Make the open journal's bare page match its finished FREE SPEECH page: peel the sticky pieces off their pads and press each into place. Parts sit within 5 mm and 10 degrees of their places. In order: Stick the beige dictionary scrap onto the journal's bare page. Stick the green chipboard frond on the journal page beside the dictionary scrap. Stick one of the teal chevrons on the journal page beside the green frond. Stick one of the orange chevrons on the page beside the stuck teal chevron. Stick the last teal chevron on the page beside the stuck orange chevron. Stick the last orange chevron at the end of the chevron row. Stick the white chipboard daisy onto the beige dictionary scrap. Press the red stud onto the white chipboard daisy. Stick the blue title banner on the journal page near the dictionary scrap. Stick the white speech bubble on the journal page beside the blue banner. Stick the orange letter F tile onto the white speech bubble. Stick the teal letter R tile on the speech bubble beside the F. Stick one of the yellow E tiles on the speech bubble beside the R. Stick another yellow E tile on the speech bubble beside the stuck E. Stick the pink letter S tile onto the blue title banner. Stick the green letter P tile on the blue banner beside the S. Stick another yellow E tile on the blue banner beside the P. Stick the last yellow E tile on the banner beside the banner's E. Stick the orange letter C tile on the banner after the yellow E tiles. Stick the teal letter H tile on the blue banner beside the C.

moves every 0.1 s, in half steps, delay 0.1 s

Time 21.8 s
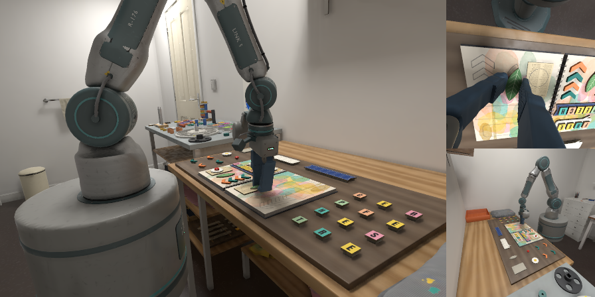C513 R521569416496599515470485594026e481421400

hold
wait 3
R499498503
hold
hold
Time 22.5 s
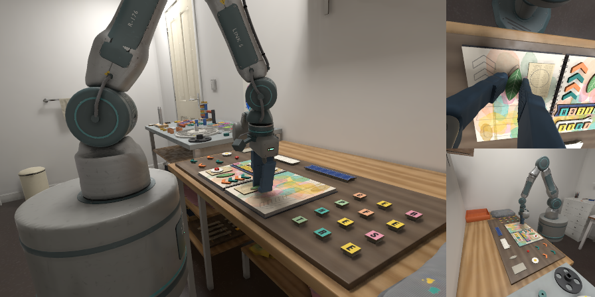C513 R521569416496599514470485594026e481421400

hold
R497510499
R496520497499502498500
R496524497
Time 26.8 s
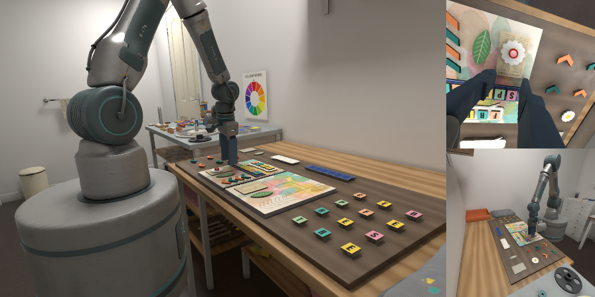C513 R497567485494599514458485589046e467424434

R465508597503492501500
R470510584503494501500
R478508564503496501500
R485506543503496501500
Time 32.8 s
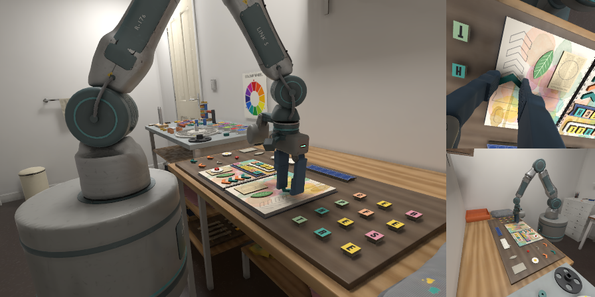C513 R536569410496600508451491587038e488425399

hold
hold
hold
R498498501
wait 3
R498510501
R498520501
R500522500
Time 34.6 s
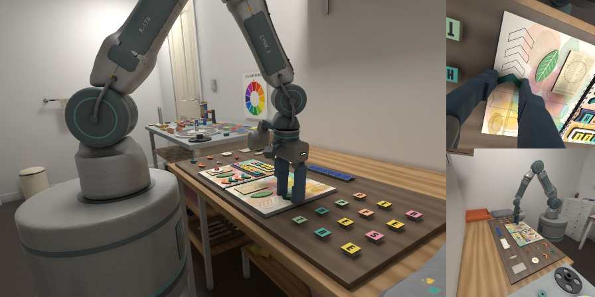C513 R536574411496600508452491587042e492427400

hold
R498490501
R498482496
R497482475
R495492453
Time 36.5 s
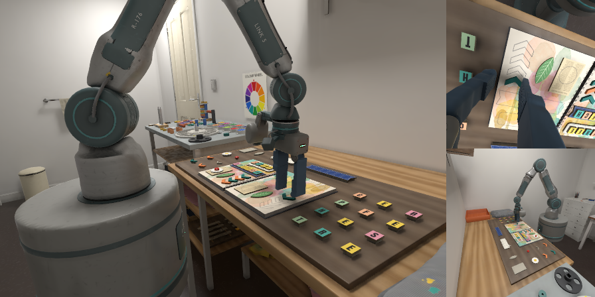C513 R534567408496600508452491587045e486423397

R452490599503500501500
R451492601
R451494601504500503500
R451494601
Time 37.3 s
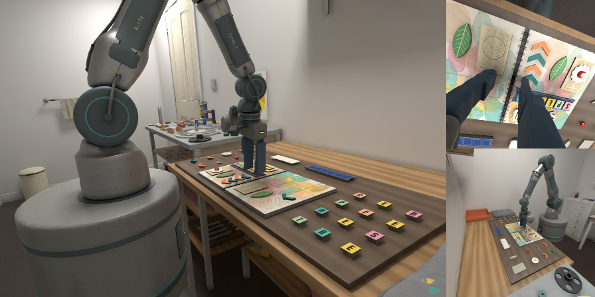C513 R514566451495599509452489587045e474421419

R451498601
R451500601
R451500601505500502500
R451500601
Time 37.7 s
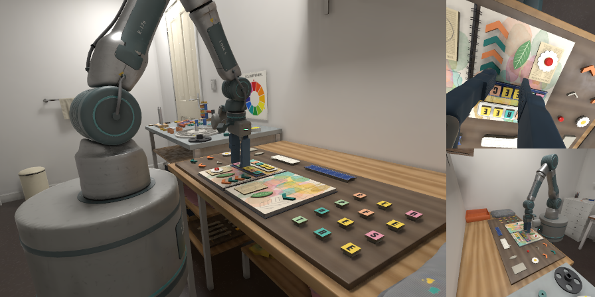C513 R506566469494599510452489587045e471423427

R451500601
R451502601504498503500
R451502601
R453504601505500502500
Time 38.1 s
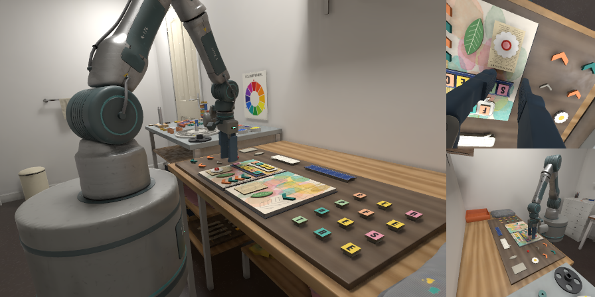C513 R496566490493599511452487587045e467426437

R451504601
R451504601
R452506599
R454508593505500502500
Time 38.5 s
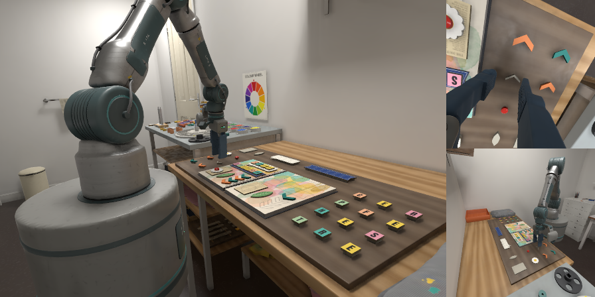C513 R487568511493599513452486586045e463431448

R462508581
R471506563
R480504541
R487504524503500501500
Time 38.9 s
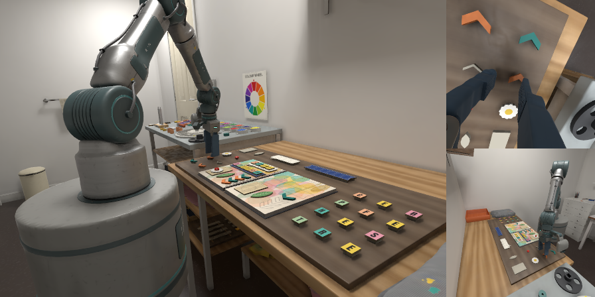C513 R479570529492599514452484586045e459438458

R494500510
hold
R499496498
hold
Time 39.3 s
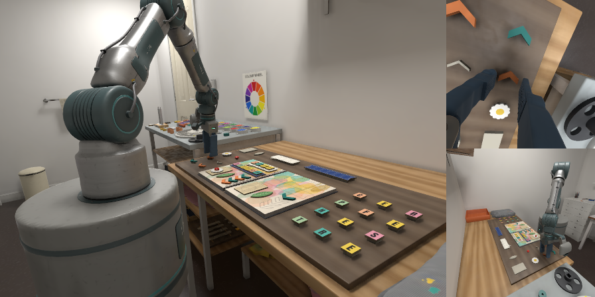C513 R477571531492599515452483586045e459439459

hold
hold
hold
R500496496
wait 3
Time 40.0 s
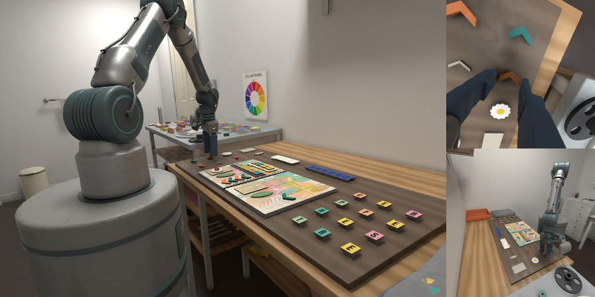C513 R478571531492599515452483586045e459439459

R497506499
R497516499
R499520498
R499516498
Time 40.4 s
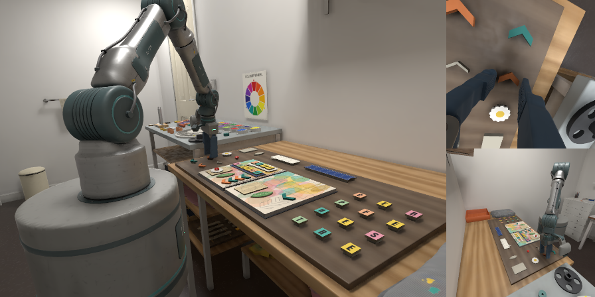C513 R477573531492599515452483586045e459440460

R501508497
R500502496
hold
hold
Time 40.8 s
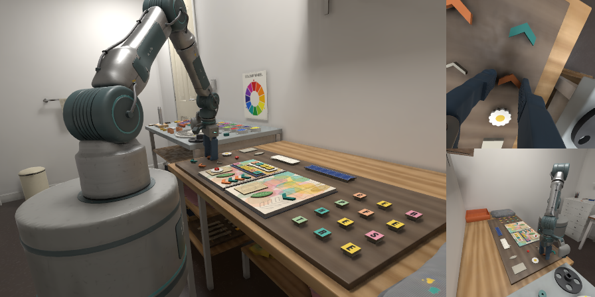C513 R478575531492599515452483586045e460441461

hold
R499498498500500500489
hold
hold
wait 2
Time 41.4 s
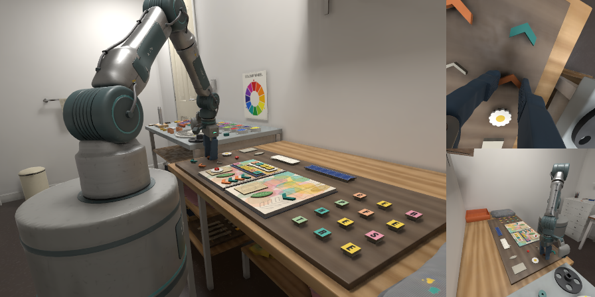C513 R478575531492599515452483586038e460441461

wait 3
R500494496
R501492493
R503486488
R505480482
R514474464497500499500
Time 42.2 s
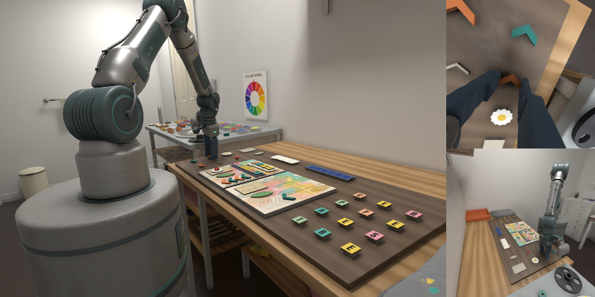C513 R478574529492598515452483586038e460439459

R522472445
R533472422
R540476405
R545482396497500499500
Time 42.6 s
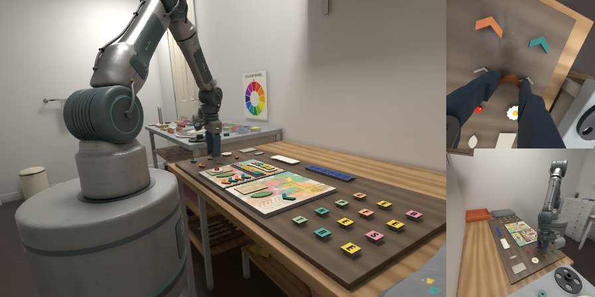C513 R483569520492599514452484586038e461434453

R544486394
R544490394496500497500
R544490394496500497500
R544492394
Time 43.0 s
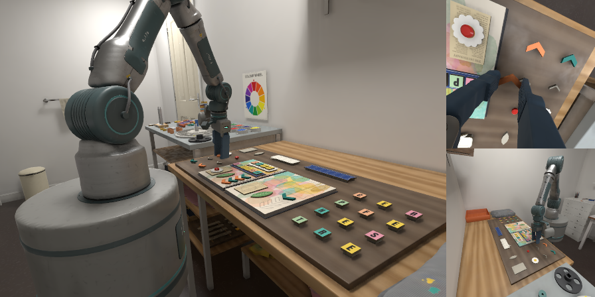C513 R492567498492599514452484586038e465427441

R544494394
R544496394495500498500
R546496393
R546496393
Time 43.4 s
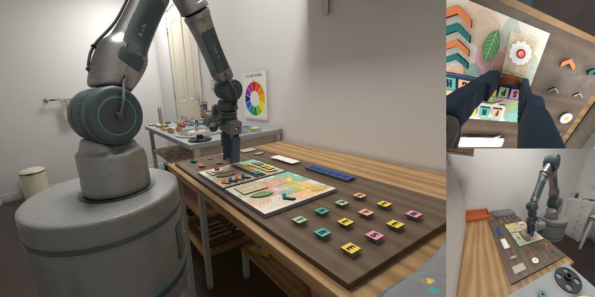C513 R501565477493599513452485586038e469423430

R546496393
R546498393496500497500
R546500393
R547502395
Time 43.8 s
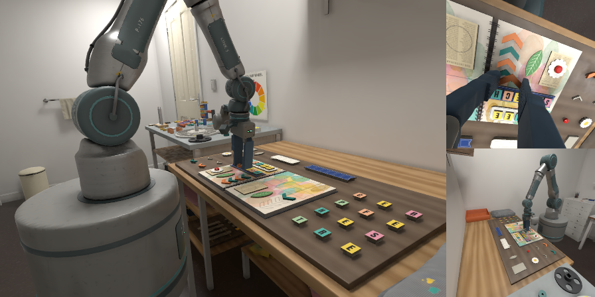C513 R510565455494599512451487586038e473421419

R544504394
R546504393495500498500
R546504393
R545506396
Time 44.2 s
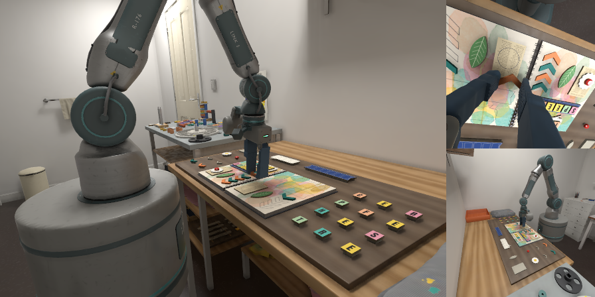C513 R519566434494599511451488587038e478420409

R543510401
R539510415496500497500
R529510432
R520506455
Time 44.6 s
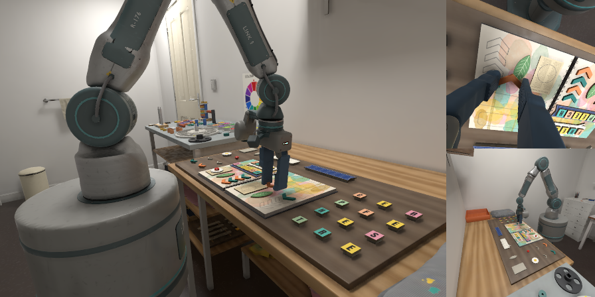C513 R528568414495599510451489587038e483422400

R512504474497500499500
R505502488
hold
hold
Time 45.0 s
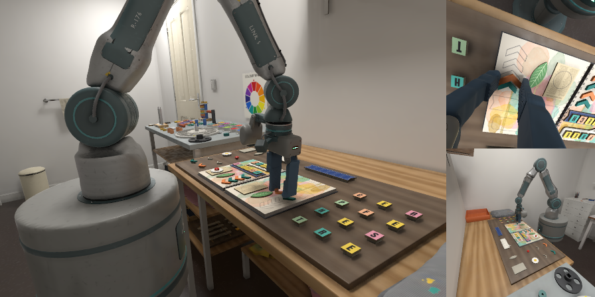C513 R531569408495600508451490587038e486423397

hold
hold
hold
R496498502
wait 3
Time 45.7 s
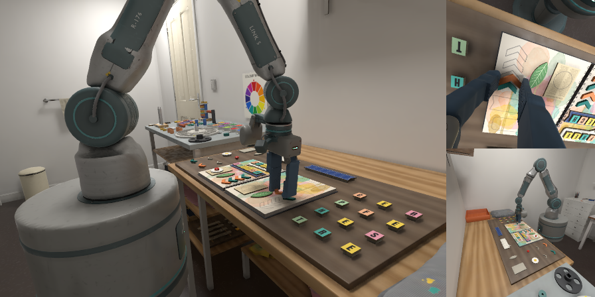C513 R531569408495600508451491587038e486423397

R500508500
R500518500499500498500
R500522500
R499516498
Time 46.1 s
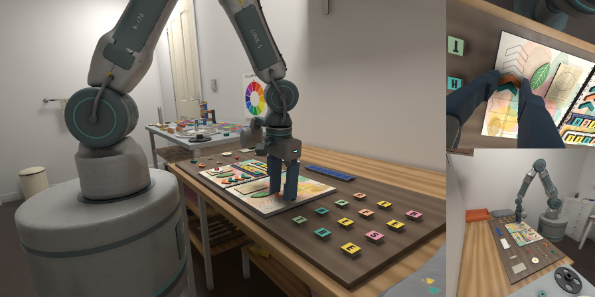C513 R531572408496600508451491587038e487424398

R497510499
R497504499500500500510
R498500501500500500504
hold
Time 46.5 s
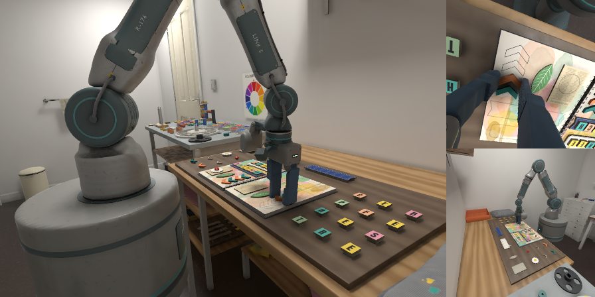C513 R531574408496600508451491587041e489426398

hold
hold
hold
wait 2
R498490501
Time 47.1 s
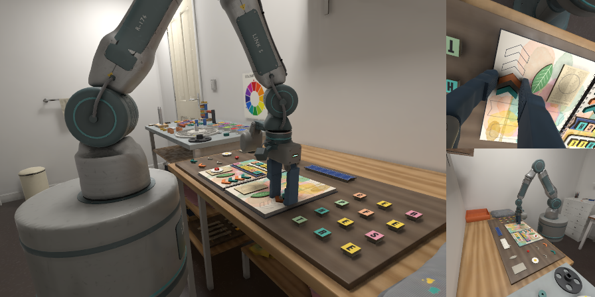C513 R531574408496600508451491587042e489426398

R498482496
R497482475
R495490453
R497502462
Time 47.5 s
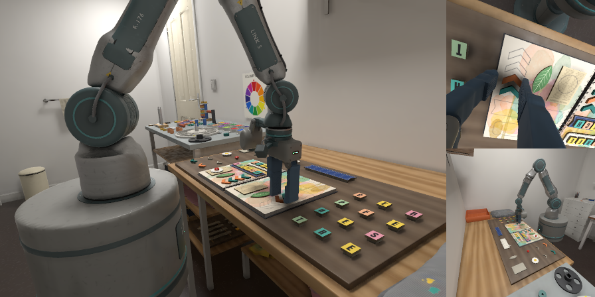C513 R530572405496600508451491587042e488424397

R498512483
R499520498
R498522501
R498522501
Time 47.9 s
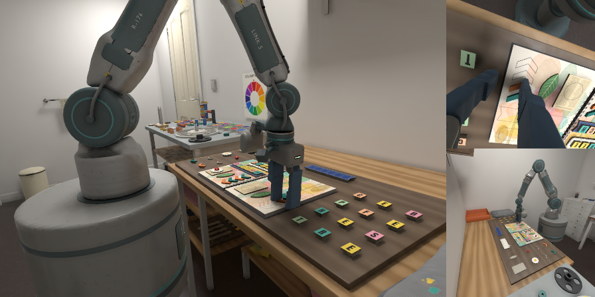C513 R530573401496600508451491587042e489425394

hold
hold
R498494501
R497468504500500500503
R485458520
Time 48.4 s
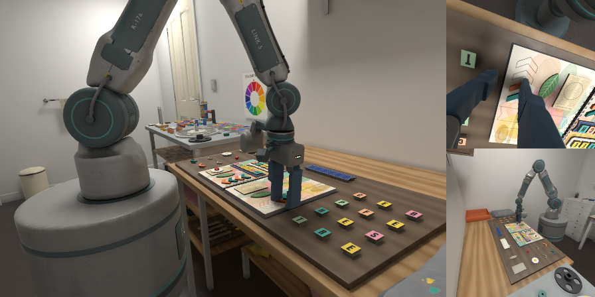C513 R531572401496600508451491587042e489425394

R471464541
R457480568
R450486584501500502500
R443490592
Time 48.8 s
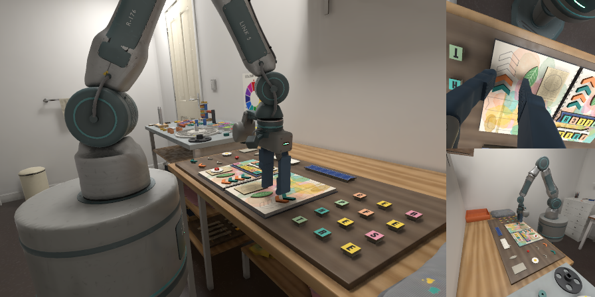C513 R525566411496600508451491587045e481421398

R442492595503500501500
R442494595
R443494597504500503500
R440496596
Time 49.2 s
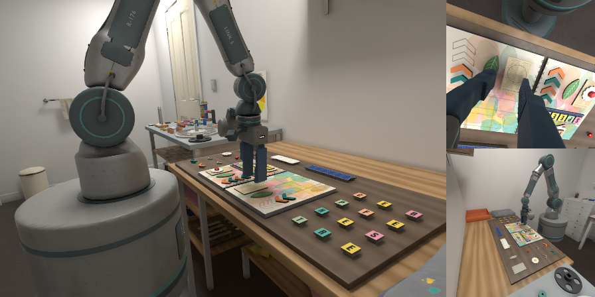C513 R512565433495600508451491587045e473418409

R440496596505500502500
R440498596
R443498597
R443498597
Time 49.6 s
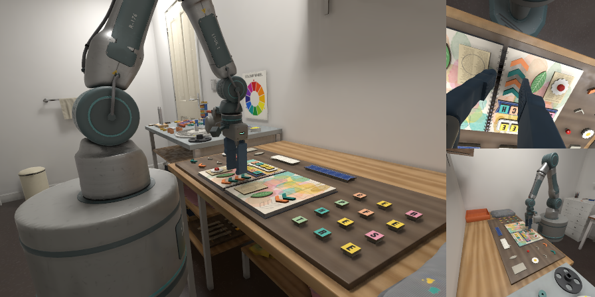C513 R501565450495599509451489587045e468418416

R443498597505500502500
R442500595
R443500597
R443500597504500503500
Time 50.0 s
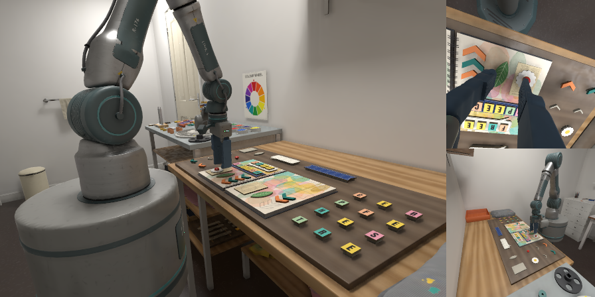C513 R489566472494599510452488587045e462420428

R443500597
R442502595504500503500
R442504595505500502500
R442504595
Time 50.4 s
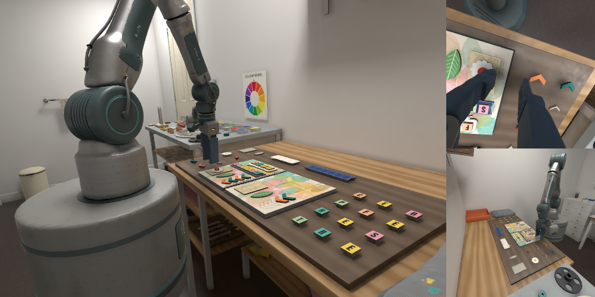C513 R477567492494599512452487587045e457423438

R442504595504500503500
R442506595504500503500
R444508592
R454508578
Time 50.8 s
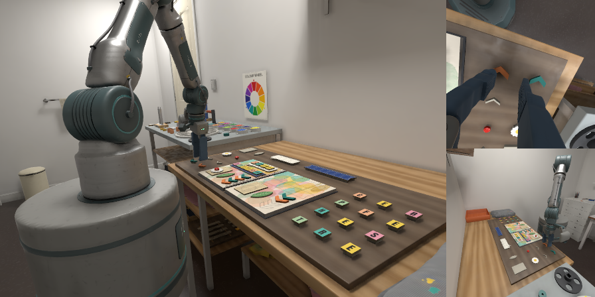C513 R467568509493599513452485586045e453427446

R463508560504500503500
R476506538
R485502523
hold
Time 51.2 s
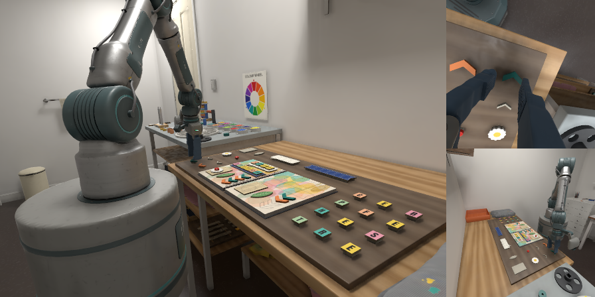C513 R460570521492599514452484586045e450432455

R496498502
hold
R499498498502500499500
hold
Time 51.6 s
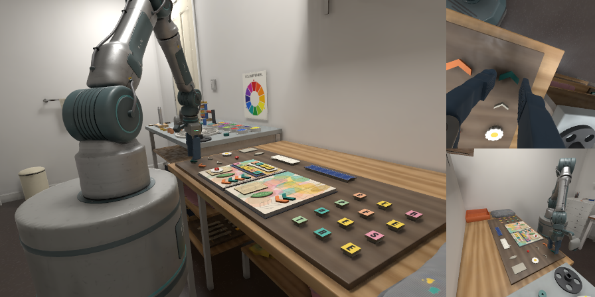C513 R460570521492599514452483586045e450432455

hold
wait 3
R500496496
hold
hold
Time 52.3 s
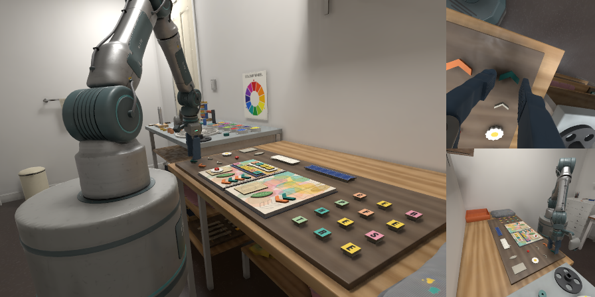C513 R460570521492599515452483586045e450432455

R499498498
hold
R499504498
R498514501
R498520501
R497520499
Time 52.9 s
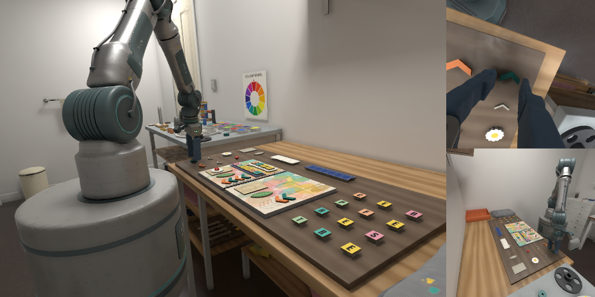C513 R460572521492599515452483586045e450434456

R498512496
R500504496
hold
hold
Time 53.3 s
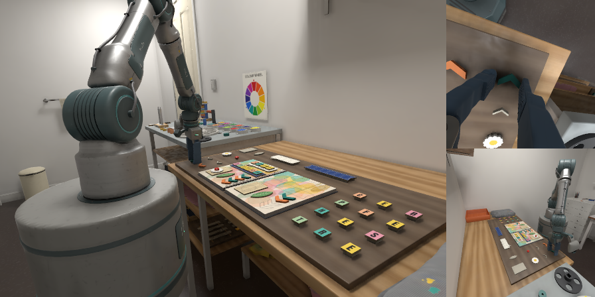C513 R460575521492599515452483586045e451435457

R499498498500500500489
hold
hold
hold
hold
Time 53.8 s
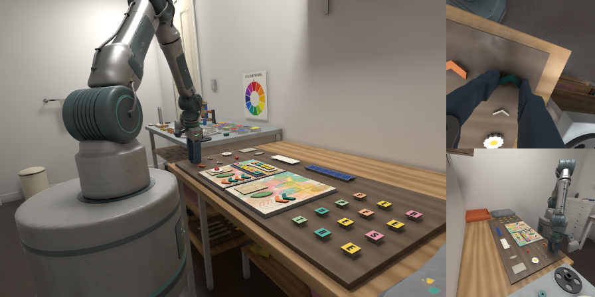C513 R460575521492599515452483586039e451435457

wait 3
R499496494
R500494491
R504486489
R507478483
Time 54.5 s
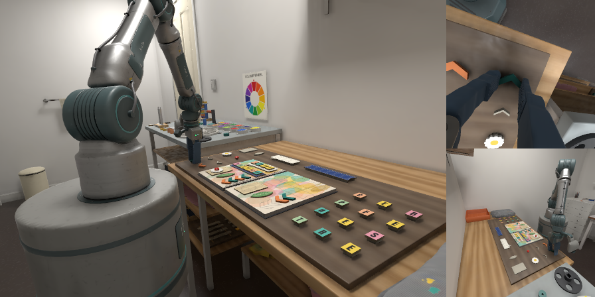C513 R460575520492599515452483586038e451434457

R517474467
R528472448499500498500
R540474427
R549476409497500499500
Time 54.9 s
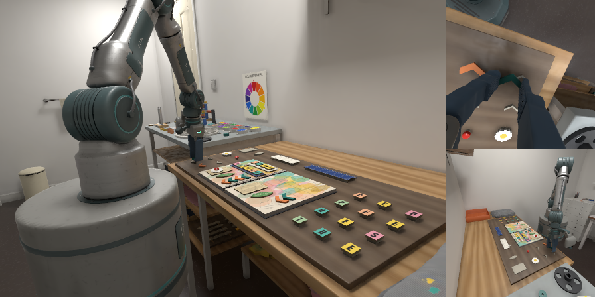C513 R464571514492599515452483586038e452430451

R554482400
R554486400496500497500
R554490400
R554490400496500497500
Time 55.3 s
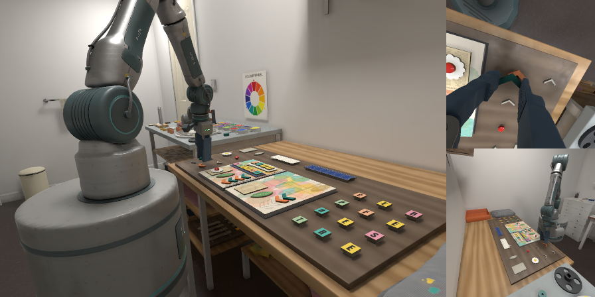C513 R475567496492599514452484586038e456424440

R555492398
R555494398496500500500
R555496398
R556496400496500497500
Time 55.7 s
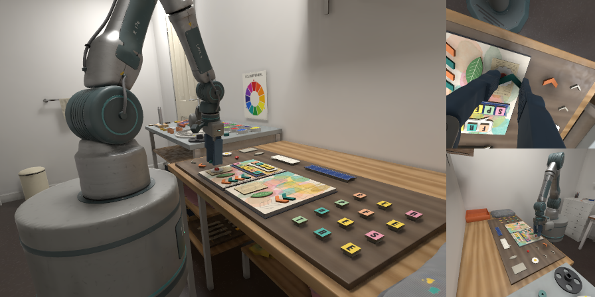C513 R486566475493599513452485586038e461420429

R556498400496500497500
R556498400496500497500
R556500400496500497500
R557500399496500497500
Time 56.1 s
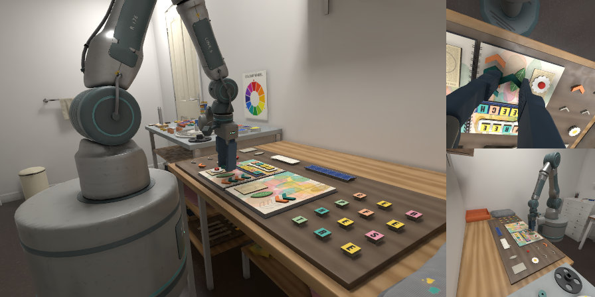C513 R497565455493599512452486586038e466418419

R555502398
R555502398495500498500
R556504400
R556506400
